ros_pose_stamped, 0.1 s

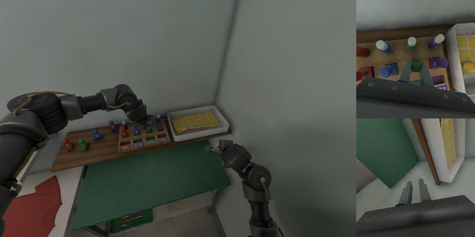R 533 -205 1085, 67 -4 -74, 74 -3 67, 18. L 677 169 1111, 46 -5 -89, -9 -100 1, 22. Base. Head 0 41. Camera 134 0 1647, 75 0 -66, 0 -100 0
right_pose: {position: {x: 0.5334, y: -0.2053, z: 1.0846}, orientation: {x: 0.676, y: 0.644, z: 0.246, w: 0.260}}
right_gripper: {position: 0.0185}
left_pose: {position: {x: 0.6774, y: 0.1687, z: 1.1109}, orientation: {x: 0.970, y: -0.044, z: 0.238, w: 0.017}}
left_gripper: {position: 0.0216}
base: {forward: 0.0000, left: 0.0000, turn_left: 0.000}
head: {pan: 0.001, tilt: 0.722}

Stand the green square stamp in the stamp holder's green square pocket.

right_pose: {position: {x: 0.5337, y: -0.2052, z: 1.0843}, orientation: {x: 0.676, y: 0.644, z: 0.246, w: 0.260}}
left_pose: {position: {x: 0.6777, y: 0.1687, z: 1.1067}, orientation: {x: 0.971, y: -0.043, z: 0.235, w: 0.017}}
left_gripper: {position: 0.0158}
